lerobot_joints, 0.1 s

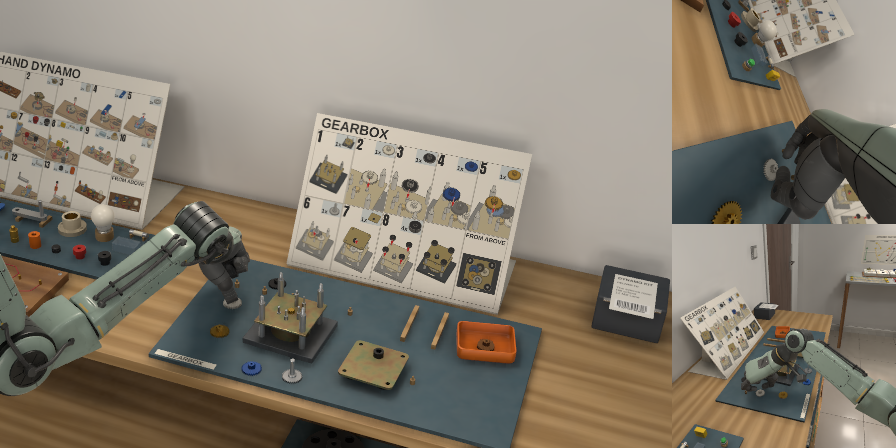R joints 31 6 101 23 -71 -64, 580 -215 897, 18 -30 -94, 90 43 3, 6, tips 22 39 128, 24 74 131, 8 53 90, -13 49 79. Torso joints 735. Camera -777 -712 1944, 83 19 -53, 25 -97 4
{"j1.pos": 31.2, "j2.pos": 6.1, "j3.pos": 101.4, "j4.pos": 23.2, "j5.pos": -71.0, "j6.pos": -63.7, "grip.pos": 5, "thumb_x.pos": 22.1, "thumb_y.pos": 38.7, "thumb_z.pos": 128.4, "index_x.pos": 24.0, "index_y.pos": 73.9, "index_z.pos": 130.6, "middle_x.pos": 8.1, "middle_y.pos": 52.7, "middle_z.pos": 89.5, "ring_x.pos": -13.4, "ring_y.pos": 48.6, "ring_z.pos": 79.3, "t1.pos": 734.9}

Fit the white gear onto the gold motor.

{"j1.pos": 31.4, "j2.pos": 6.2, "j3.pos": 100.4, "j4.pos": 23.5, "j5.pos": -70.2, "j6.pos": -64.3, "grip.pos": 2, "thumb_x.pos": 22.1, "thumb_y.pos": 41.7, "thumb_z.pos": 127.4, "index_x.pos": 24.0, "index_y.pos": 71.9, "index_z.pos": 129.6, "middle_x.pos": 8.1, "middle_y.pos": 52.7, "middle_z.pos": 88.6, "ring_x.pos": -13.4, "ring_y.pos": 48.7, "ring_z.pos": 78.7, "t1.pos": 734.9}
